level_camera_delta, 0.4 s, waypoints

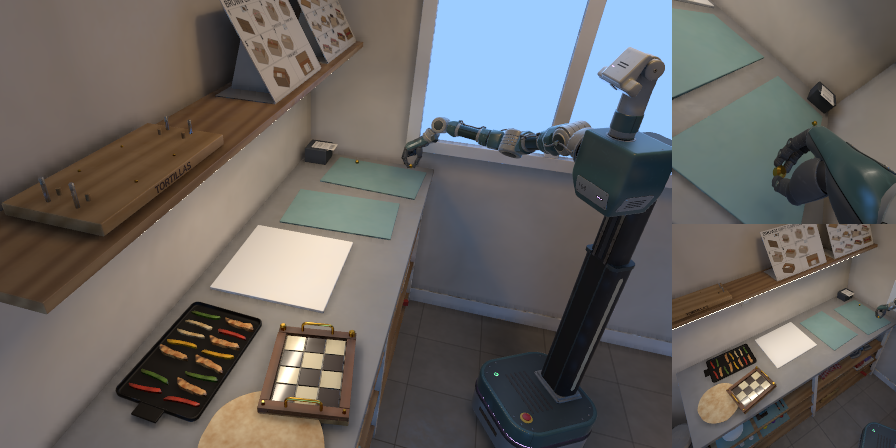R 375 922 1981, -1 100 -1, -97 -1 23, 10, tips 15 34 125, 24 59 125, 6 59 125, -10 41 57, -21 40 52. Base. Camera 1009, 2 53 84, 100 -3 0

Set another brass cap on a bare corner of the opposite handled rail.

R490465502500502500490t501514496i499494498m500495497r500502499l500501499 B500500500
